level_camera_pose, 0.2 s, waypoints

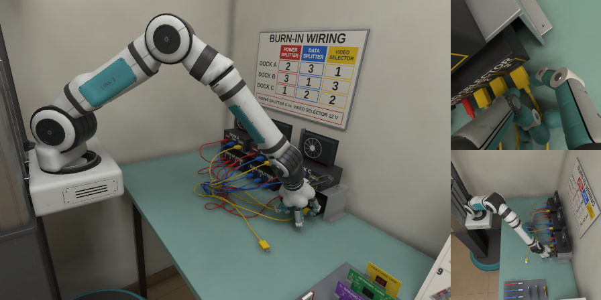R 280 475 714, 42 84 35, -68 54 -49, 39, tips 0 28 100, 20 -6 146, 16 22 108, -16 22 108, -16 -4 147. Base. Camera 1305, 2 36 93, 100 -6 0
R570619428542584535432554451039t500500500i500500500m500500500r500500500l500500500 B500500500

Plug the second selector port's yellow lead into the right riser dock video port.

R569620428544584532432555451038l500499500
